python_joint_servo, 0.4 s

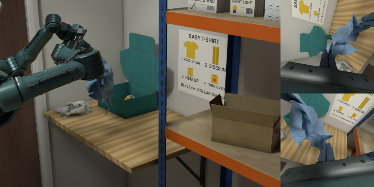R joints 103 14 -97 99 -133 79 -124, 572 19 288, 82 4 -57, 36 -82 46, 2. L joints 74 22 -42 100 30 -103 -44, 602 138 371, 79 3 -62, -62 -4 -79, 2. Torso joints 387. Base. Camera -292 -1390 754, 57 76 -31, 80 -61 -1
right.servo_j([1.806, 0.243, -1.694, 1.724, -2.328, 1.380, -2.170])
right.gripper.move(0.002)
left.servo_j([1.298, 0.377, -0.735, 1.745, 0.528, -1.796, -0.773])
left.gripper.move(0.002)
torso.move(0.387)
base.move(0.000, 0.000, 0.000)

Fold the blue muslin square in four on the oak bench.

right.servo_j([1.867, 0.316, -1.729, 1.756, -2.226, 1.345, -2.435])
right.gripper.move(0.000)
left.servo_j([1.235, 0.395, -0.733, 1.813, 0.525, -1.815, -0.722])
